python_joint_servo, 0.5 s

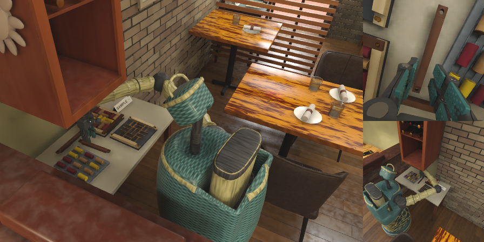R joints 96 28 93 102 -84 -95 -116, 703 21 73, 0 -1 -100, -19 98 -1, 32. Torso joints 407. Base. Camera -338 755 1202, 40 -66 -64, -83 -55 5
arm.servo_j([1.672, 0.483, 1.620, 1.788, -1.463, -1.652, -2.017])
arm.gripper.move(0.032)
torso.move(0.407)
base.move(0.000, 0.000, 0.000)

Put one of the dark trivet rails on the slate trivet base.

arm.servo_j([1.658, 0.485, 1.596, 1.795, -1.484, -1.623, -2.014])
